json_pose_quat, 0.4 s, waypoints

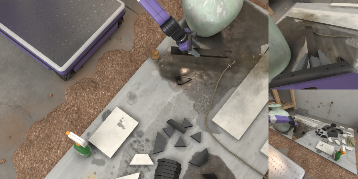R 822 277 138, 51 33 -79, 55 -84 0, 40. Camera 1117 -647 1731, -24 32 -92, 79 61 0
{"arm": {"position": [0.822, 0.277, 0.138], "rotation": [0.092, -0.906, -0.271, -0.311], "gripper": 0.040}}

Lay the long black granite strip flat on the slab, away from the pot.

{"arm": {"position": [0.787, 0.139, 0.133], "rotation": [0.094, -0.906, -0.262, -0.318], "gripper": 0.030}}
